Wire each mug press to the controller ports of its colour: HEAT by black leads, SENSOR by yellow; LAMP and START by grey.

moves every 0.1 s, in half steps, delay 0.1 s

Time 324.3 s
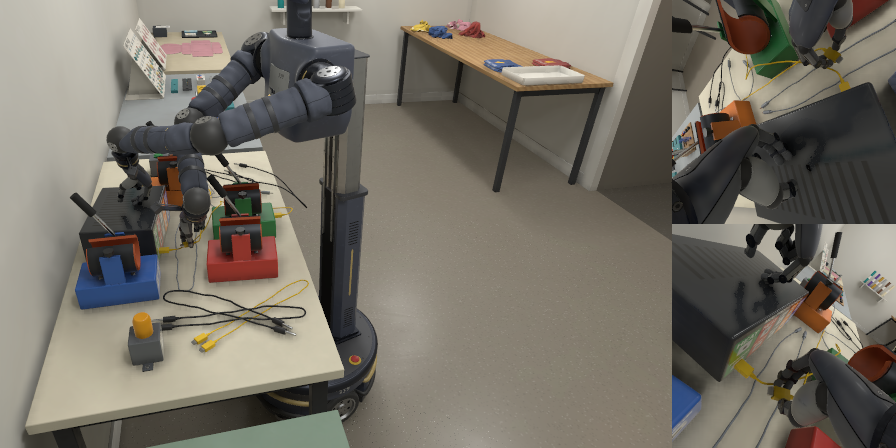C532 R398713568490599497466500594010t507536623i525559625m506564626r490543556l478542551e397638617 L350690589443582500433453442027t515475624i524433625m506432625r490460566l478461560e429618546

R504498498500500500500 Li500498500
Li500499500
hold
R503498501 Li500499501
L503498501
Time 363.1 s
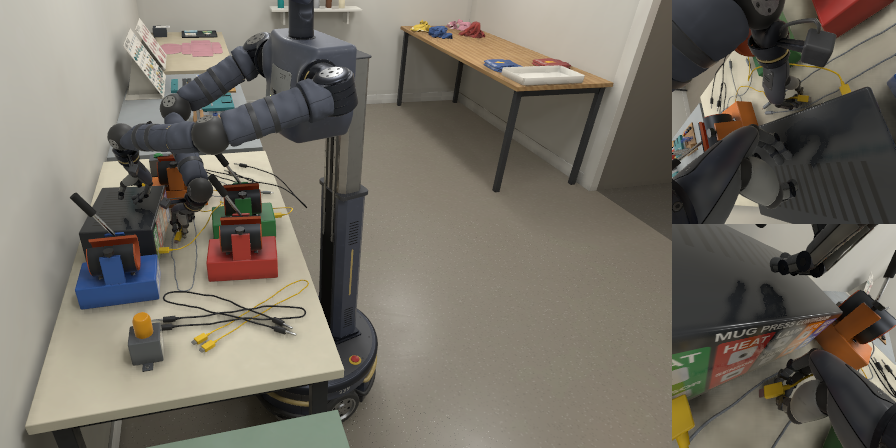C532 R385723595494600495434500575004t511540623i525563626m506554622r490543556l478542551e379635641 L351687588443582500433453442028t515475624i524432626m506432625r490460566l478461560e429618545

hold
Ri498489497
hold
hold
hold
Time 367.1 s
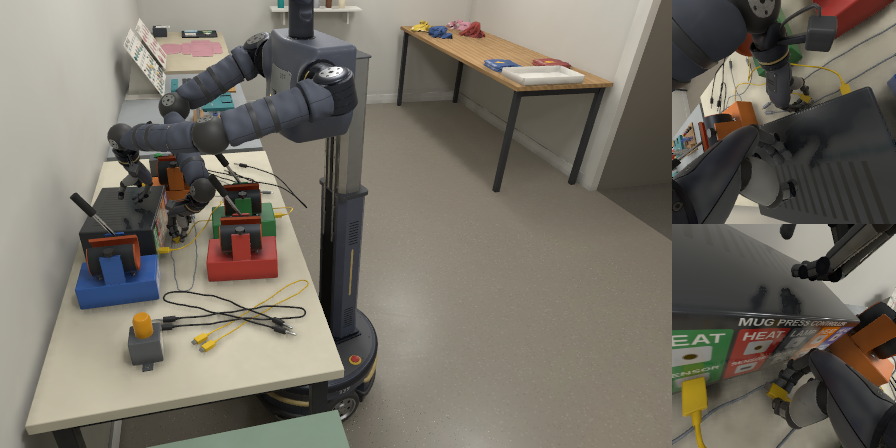C532 R383724593493599492422500562012t515533624i524561625m506560624r490540563l479539557e378634640 L351687589443582500433453442028t515475624i524432626m506432625r490460566l478461560e429618545

Rr500500497l500500498
hold
Rr500501497l500500498
R500500500
R503486501r500501498l500501498
R503468501
R512464503500508500500
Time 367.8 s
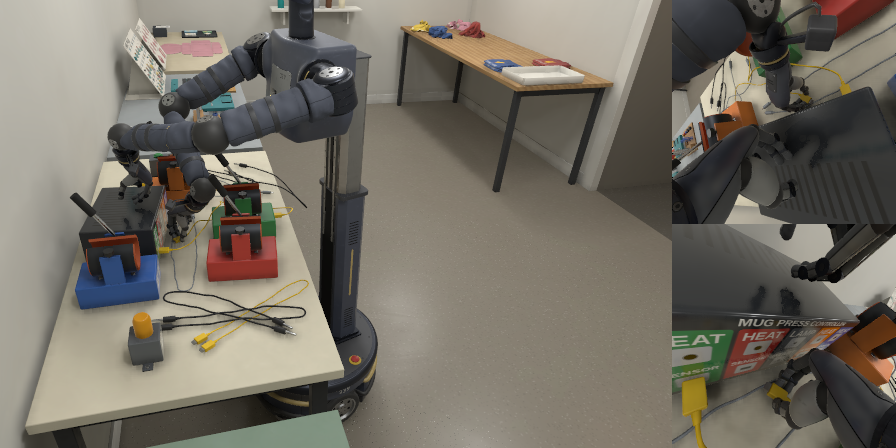C532 R383724593493599492422500562012t515533624i523561625m505560624r490541558l479540553e378633641 L351687589443582500433453442028t515475624i524432626m506432625r490460566l478461560e429618545

R523472508500516500500r499501499l500501499
R520484506500532500500
R507494501500546500500
R495496485500554500500r500501499l500501499
R489494464500556500500
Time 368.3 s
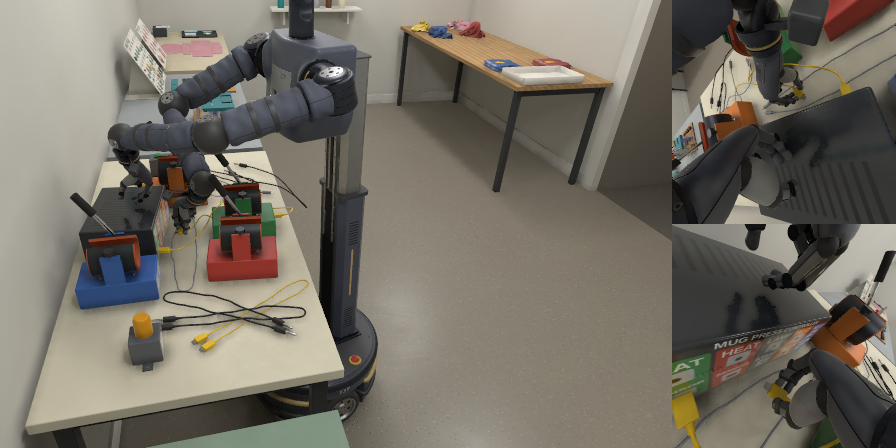C532 R387717594492599493438500578012t515534624i523561625m505560624r490542557l478541552e378633640 L351687589443582500433453442028t515475624i524432626m506432625r490460566l478461560e429618545

R490496448501552502500
R494500441501546502500
R490502452498532501500
R483504470498518501500 L500502500
R484502487
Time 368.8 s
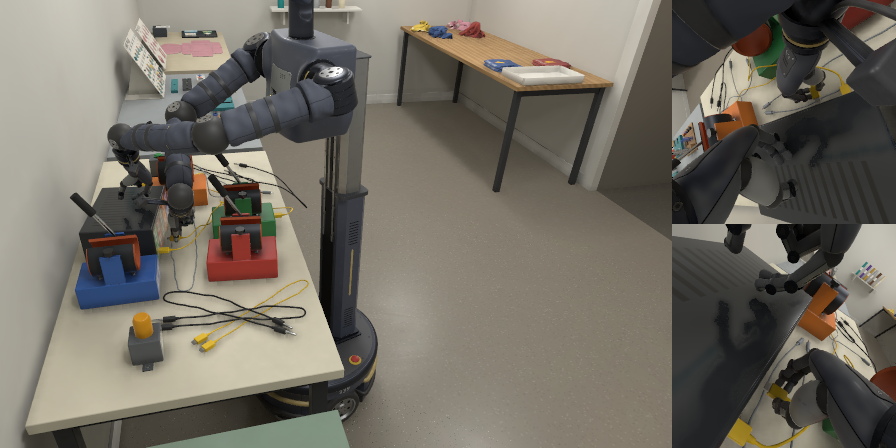C532 R383717581489599498478500598012t515534624i523561625m505560624r490543556l478542551e387637627 L351687588443582500433453442028t515475624i524432626m506432625r490460566l478461560e429618545

hold
hold
R500500500500500500500
hold
R502500499
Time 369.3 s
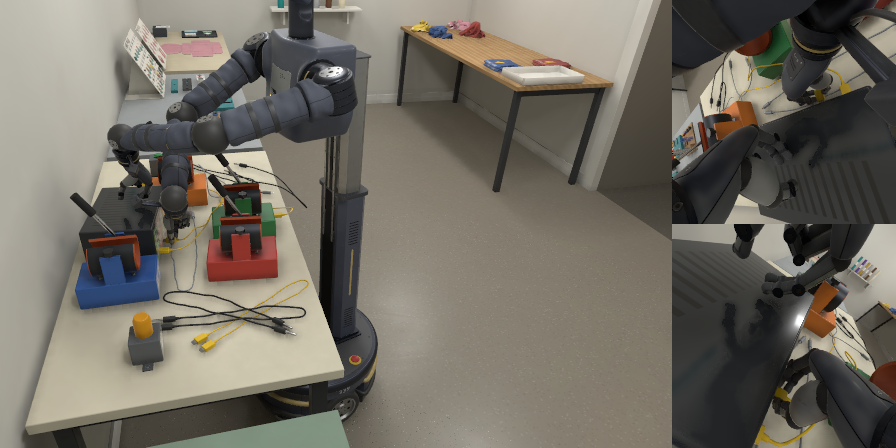C532 R382717580489599498480500598012t515534624i523561625m505560624r490543556l478542551e387637627 L351688589443582500433453442028t515475624i524432626m506432625r490460566l478461560e429618545

hold
R498500501 L500504500
R496500500 L502510499
R493500499 L502510499
R490500498 L500504500
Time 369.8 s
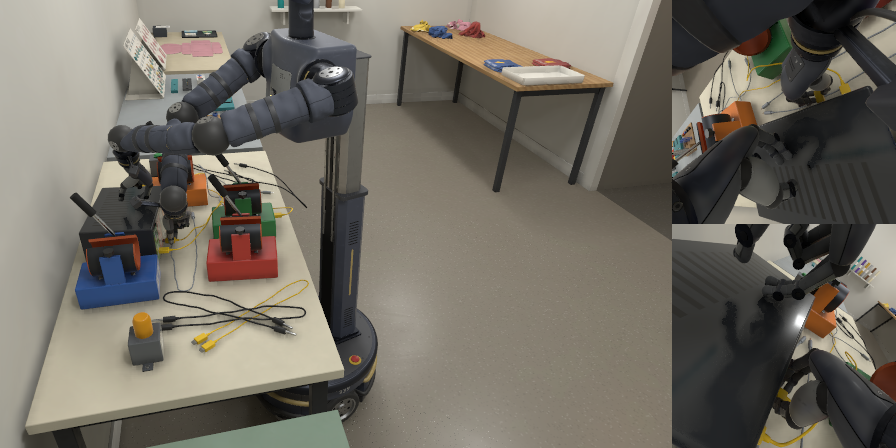C532 R381717580489599498480500598012t515534624i523561625m505560624r490543556l478542551e388637626 L351689588443582500433453442028t515475624i524432626m506432625r490460566l478461560e429618545

Rt502527489i498485495
hold
hold
hold
R496500500
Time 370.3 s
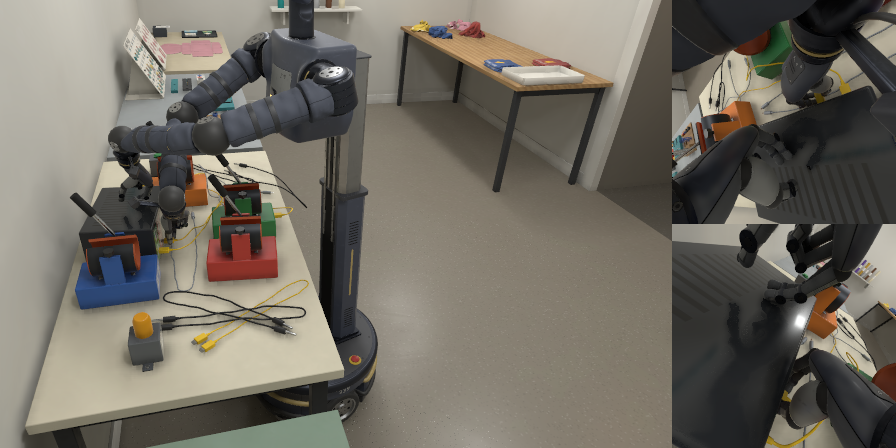C532 R380717580489599498480500598012t514533624i523561625m505560625r490543556l478542551e388636626 L351689589443582500433453442028t515475624i524432626m506432625r490460566l478461560e429619546

R493500499
hold
hold
hold
hold
hold
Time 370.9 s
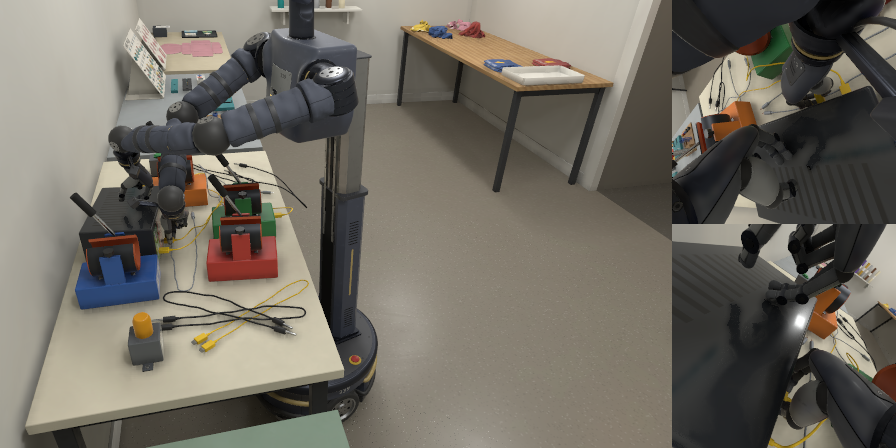C532 R380717580489599498480500598012t513533624i523560625m505561625r490543556l478542551e387636626 L351689589443582500433453442028t515475624i524432626m506432625r490460566l478461560e429618546

hold
Rt505527488i498485494m500486493 L497502499
hold
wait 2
R497498497 L499500498
R497496497
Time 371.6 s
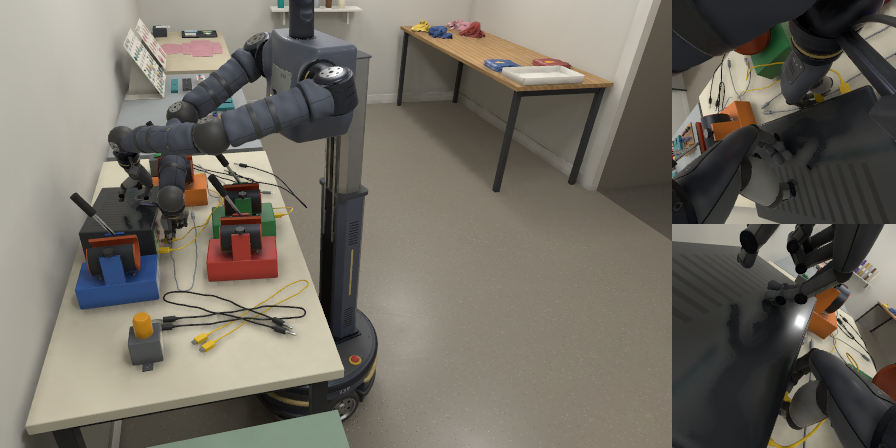C532 R380717580489599498480500598012t513533623i524560625m506561625r490543556l478542551e387636626 L351689589443582500433453442028t515475624i524432626m506432625r490460566l478461560e429619546

R496498500496500500500
R494500502491500500500
Rt506527489i497485494
R494500501
R494502496507500501500
